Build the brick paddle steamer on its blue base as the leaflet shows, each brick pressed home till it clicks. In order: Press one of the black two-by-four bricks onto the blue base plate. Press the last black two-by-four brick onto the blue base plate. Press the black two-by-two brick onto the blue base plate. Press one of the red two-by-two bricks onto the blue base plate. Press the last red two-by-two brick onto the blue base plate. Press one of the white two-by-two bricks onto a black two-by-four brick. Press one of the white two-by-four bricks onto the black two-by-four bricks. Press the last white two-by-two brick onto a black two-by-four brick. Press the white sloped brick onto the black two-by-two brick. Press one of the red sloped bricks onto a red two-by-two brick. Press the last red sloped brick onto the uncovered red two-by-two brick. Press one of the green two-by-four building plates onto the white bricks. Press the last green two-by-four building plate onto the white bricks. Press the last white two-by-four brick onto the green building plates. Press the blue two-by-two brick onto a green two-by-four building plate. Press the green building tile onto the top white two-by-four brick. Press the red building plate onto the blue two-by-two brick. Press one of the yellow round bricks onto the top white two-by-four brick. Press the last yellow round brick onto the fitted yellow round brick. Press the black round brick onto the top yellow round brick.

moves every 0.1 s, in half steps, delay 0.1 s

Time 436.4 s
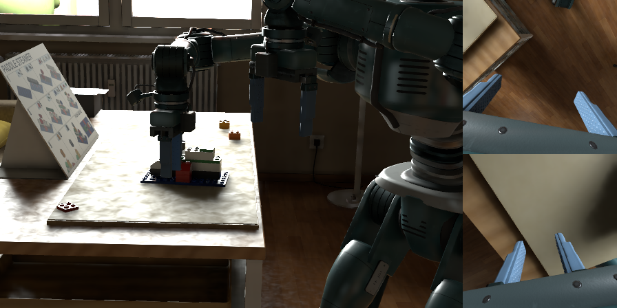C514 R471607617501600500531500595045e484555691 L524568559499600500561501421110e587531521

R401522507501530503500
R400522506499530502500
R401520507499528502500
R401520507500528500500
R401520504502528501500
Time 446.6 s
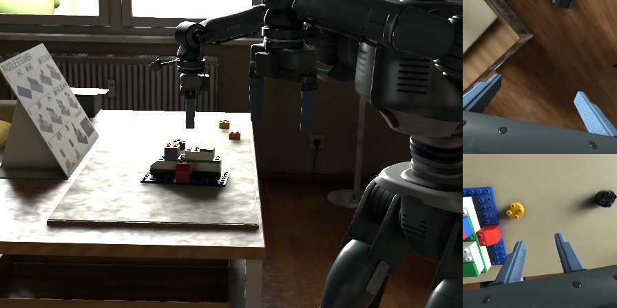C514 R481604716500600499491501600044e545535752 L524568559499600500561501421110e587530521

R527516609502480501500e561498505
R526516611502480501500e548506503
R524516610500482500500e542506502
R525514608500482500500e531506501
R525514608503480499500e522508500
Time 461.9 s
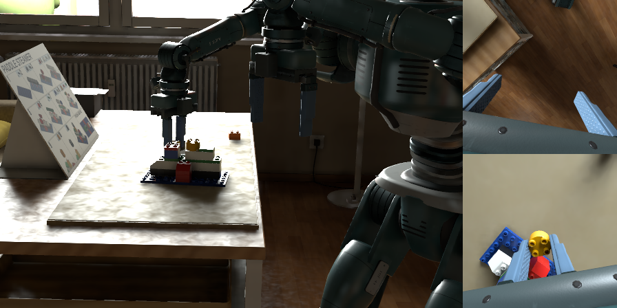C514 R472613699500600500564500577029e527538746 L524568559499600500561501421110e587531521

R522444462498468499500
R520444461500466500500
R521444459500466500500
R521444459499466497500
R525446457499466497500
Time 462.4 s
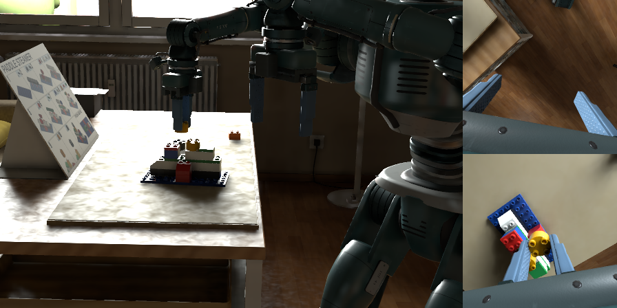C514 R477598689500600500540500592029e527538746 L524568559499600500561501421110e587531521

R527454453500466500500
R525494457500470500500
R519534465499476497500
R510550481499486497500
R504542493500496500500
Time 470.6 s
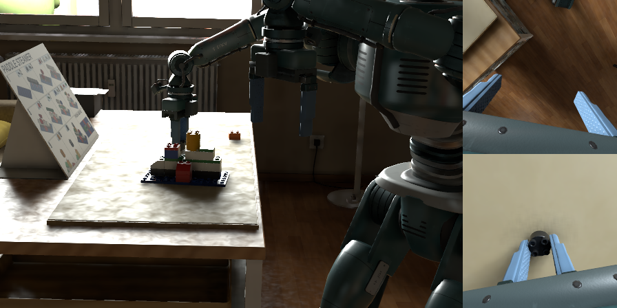C514 R472624747500600500544500590030e540537751 L524568559499600500561501421110e587531521

R500458500e516500504
R500460500e514500503
R500478500
hold
R500500500
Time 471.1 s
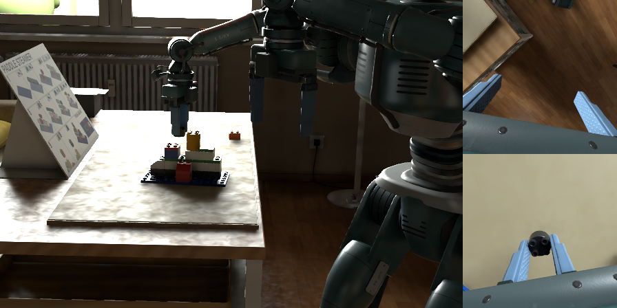C514 R472616747500600500544500590030e543536751 L524568559499600500561501421110e587531521

hold
R501498498
R503492481500498500500
R506484463500494500500
R510474438500490500500
R516466418498486499500
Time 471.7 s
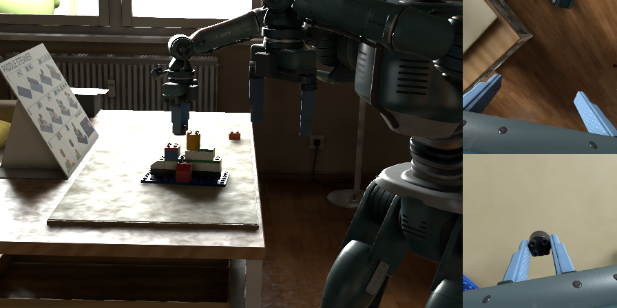C514 R473613741500600500542500591030e543536752 L524568559499600500561501421110e587531521

R517462407498484499500e500498500
R517460403498482499500e494502499
R516460400498480499500e486502497
R517460398500480500500e478504495
R516460400500480500500e468504492
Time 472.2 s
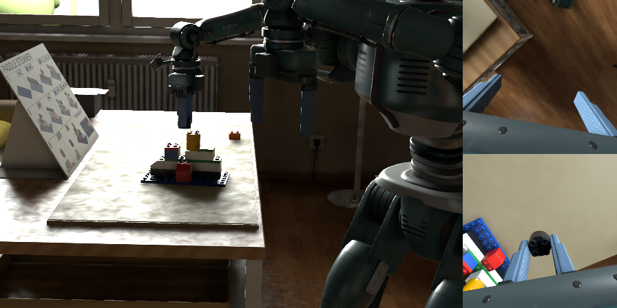C514 R477603716500600500526500596030e543534751 L524568559499600500561501421110e587531521

R516458400498480499500e460510490
R516460400498482499500e452516488
R516462400498482499500
R517470403498484499500
R516482409498486499500
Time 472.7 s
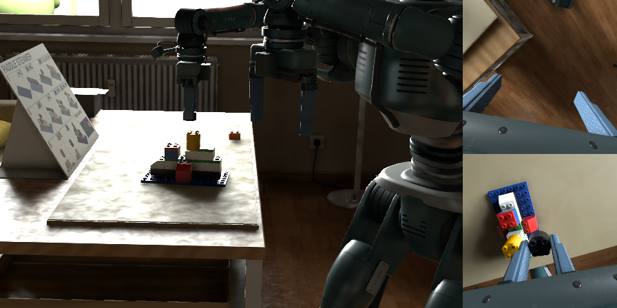C514 R482592690500600500509500600030e532537748 L524568559499600500561501421110e587530521

R510504438500490500500
R507520465
R504520488
R502508496498500499500
hold
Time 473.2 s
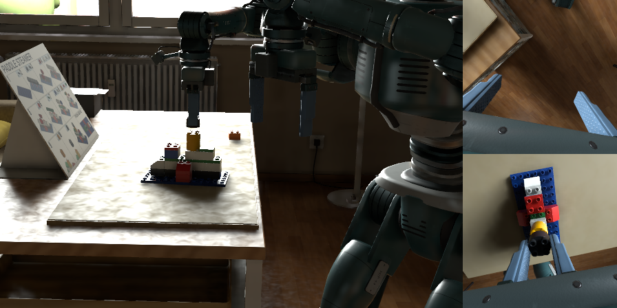C514 R484594678500600500503500600030e521540743 L524568559499600500561501421110e587530521

hold
R500510500
R501518498
R501516498
R500508500500498500500
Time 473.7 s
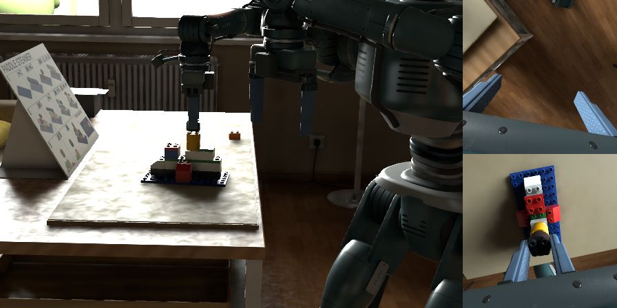C514 R484596678501600499503501600030e521540743 L524568559499600500561501421110e587530521

hold
hold
R500510500
R500518500
R500522500501500503500
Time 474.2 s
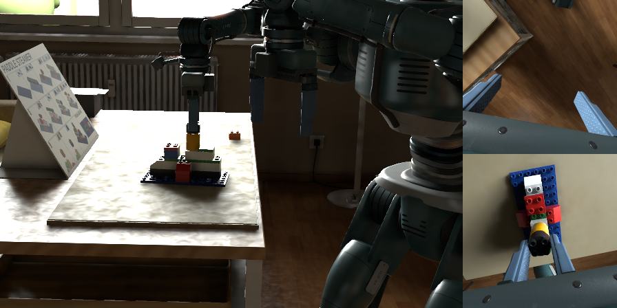C514 R484597678500600499503501600030e521540743 L524568559499600500561501421110e587530521

R499520502502500505500
R499522502503500499500
R502522501505500491500
R502522501498500490500
R500522500494500495500
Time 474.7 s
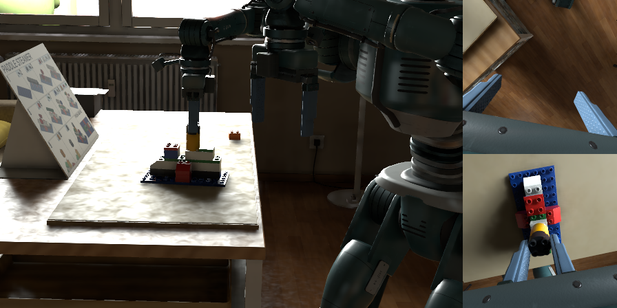C514 R484598678500600501503499600030e520540743 L524568559499600500561501421110e587530521

R500520500496500498500
R500518500500500500500
R500510500
R500502500
R502500501
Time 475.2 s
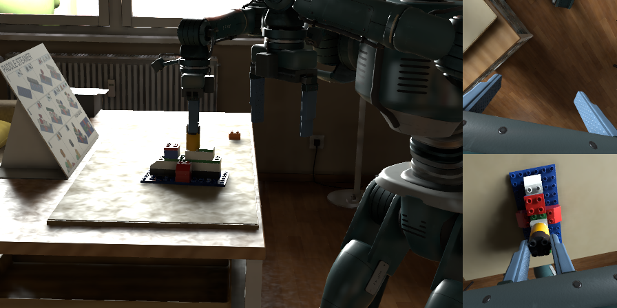C514 R484598678501600499503501600030e521540743 L524568559499600500561501421110e587531521

hold
R500498500
hold
hold
R500500500502500501530
hold
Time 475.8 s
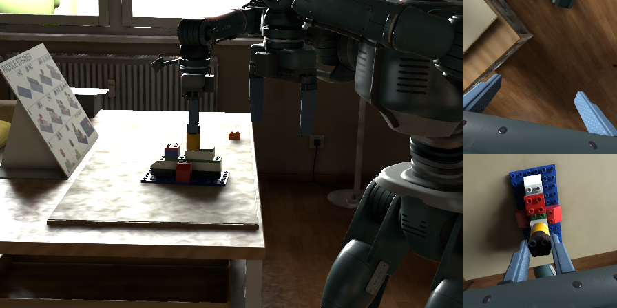C514 R484598678501600499503501600030e521540743 L524568559499600500561501421110e587530521

hold
hold
hold
hold
R500496500
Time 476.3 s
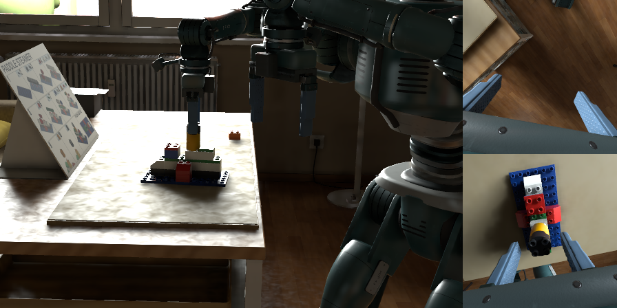C514 R484598678500600500503500600060e521540743 L524568559499600500561501421110e587530521

R500480500
R500460500
R500438500
R500426500
R500434500
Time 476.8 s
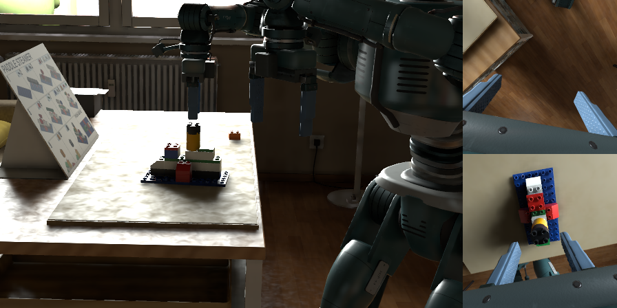C514 R484588678500600500503500600060e521540743 L524568559499600500561501421110e587530521

R500452500
R500474500
hold
hold
hold
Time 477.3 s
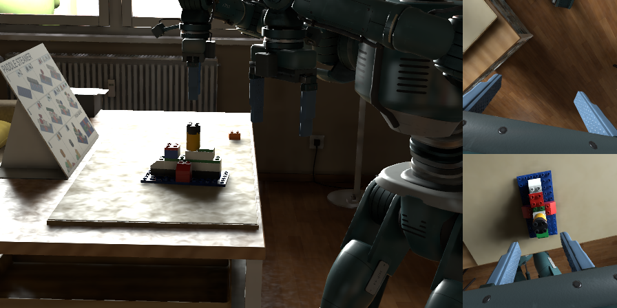C514 R484579678500600500503500600060e519540742 L524568559499600500561501421110e587530521

hold
hold
hold
hold
hold
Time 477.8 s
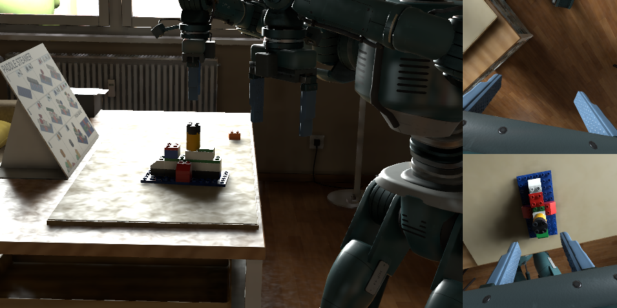C514 R484579678500600500503500600060e519540742 L524568559499600500561501421110e587530521

hold
hold
hold
hold
hold
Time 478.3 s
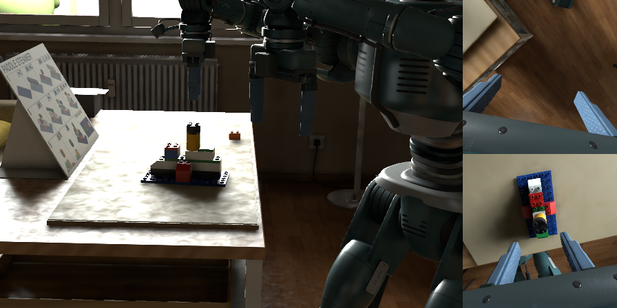C514 R484579678500600500503500600060e519540742 L524568559499600500561501421110e587530521

done
